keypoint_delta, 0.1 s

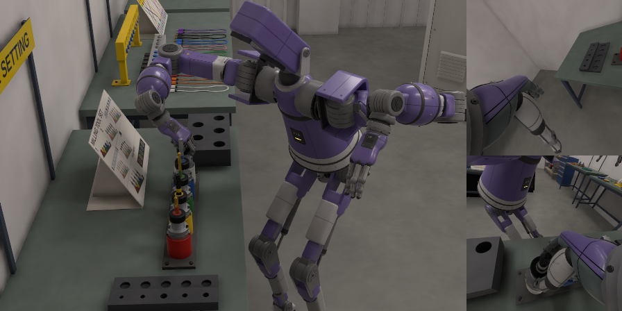R -190 1062 1885, 3 92 39, 85 18 -49, 46, tips 15 16 125, 24 76 125, 7 77 126, -10 41 62. L 322 895 1391, 0 100 0, 55 0 83, 96, tips 15 12 123, 21 -106 124, 4 -106 125, -13 -107 122. Base. Camera 1217, -1 50 86, 100 1 0

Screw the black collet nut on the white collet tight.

R480500507567502497511497480t501503500i500498500m500498499r500500500 L500500500500500500500500500 B500500500
